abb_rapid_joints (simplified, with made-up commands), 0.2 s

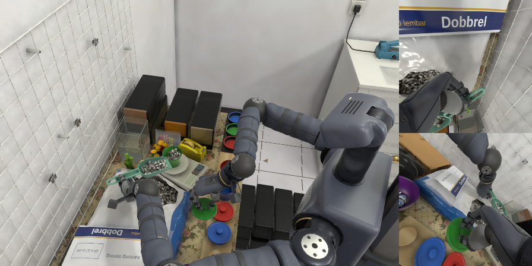R joints 90 5 -85 115 55 -90 83, 407 120 141, 0 0 -100, 91 42 0, 14, tips 14 32 124, 24 59 125, 6 63 125, -10 43 56, -22 42 51. L joints 92 46 -101 92 -115 38 34, 715 178 141, 89 -44 -10, 7 -7 99, 0, tips 15 -38 124, 21 -52 126, 4 -51 126, -12 -50 121, -28 -48 109. Torso joints 511. Base. Camera 125 691 1044, 36 -65 -67, -86 -50 3
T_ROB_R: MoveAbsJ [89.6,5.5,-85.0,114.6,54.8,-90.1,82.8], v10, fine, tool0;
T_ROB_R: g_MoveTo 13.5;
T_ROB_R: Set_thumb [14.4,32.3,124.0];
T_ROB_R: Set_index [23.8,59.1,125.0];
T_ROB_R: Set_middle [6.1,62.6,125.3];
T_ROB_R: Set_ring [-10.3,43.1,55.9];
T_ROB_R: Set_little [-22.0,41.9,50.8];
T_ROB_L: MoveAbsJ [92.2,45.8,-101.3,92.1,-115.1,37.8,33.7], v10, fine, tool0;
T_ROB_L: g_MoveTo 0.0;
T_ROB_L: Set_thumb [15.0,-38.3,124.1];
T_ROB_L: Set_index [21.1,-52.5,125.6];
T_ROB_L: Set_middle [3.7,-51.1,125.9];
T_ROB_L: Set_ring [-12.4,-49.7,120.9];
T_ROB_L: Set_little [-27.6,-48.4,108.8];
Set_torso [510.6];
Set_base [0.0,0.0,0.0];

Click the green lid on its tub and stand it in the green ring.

T_ROB_R: MoveAbsJ [89.5,13.9,-82.9,114.0,56.7,-86.5,74.4], v300, fine, tool0;
T_ROB_R: g_MoveTo 0.0;
T_ROB_R: Set_thumb [16.4,47.8,119.0];
T_ROB_R: Set_index [22.3,52.6,123.0];
T_ROB_R: Set_middle [6.1,54.1,122.3];
T_ROB_R: Set_ring [-10.8,43.5,55.5];
T_ROB_R: Set_little [-21.4,41.6,51.0];
T_ROB_L: MoveAbsJ [92.4,45.8,-101.2,92.0,-114.5,37.9,33.4], v10, fine, tool0;
T_ROB_L: Set_thumb [15.1,-66.9,110.6];
T_ROB_L: Set_index [20.0,-39.6,120.3];
T_ROB_L: Set_middle [4.1,-43.9,122.4];
T_ROB_L: Set_ring [-11.7,-45.6,118.8];
T_ROB_L: Set_little [-27.7,-45.6,107.8];
Set_torso [508.7];
